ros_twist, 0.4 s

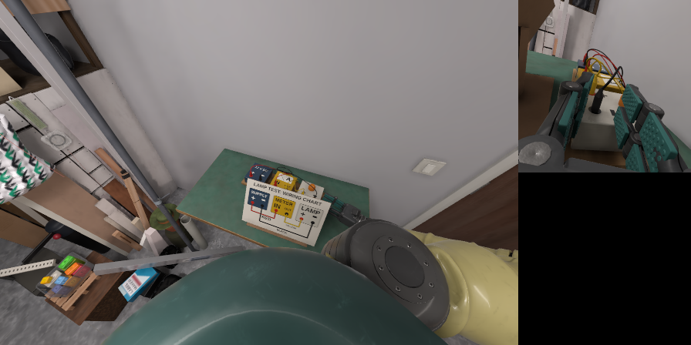R 307 -550 106, 95 30 1, 30 -95 1, 37. Base. Head -34 49. Camera 115 -45 816, 55 -36 -75, -55 -83 0

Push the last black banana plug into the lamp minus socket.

twist: {linear: {x: -0.099, y: -0.092, z: 0.067}, angular: {x: -0.15, y: 0.50, z: 0.00}}
gripper: {position: 0.063}
cmd_vel: {linear: {x: 0.000, y: 0.000}, angular: {z: 0.000}}
head: {pan: 0.00, tilt: 0.00}
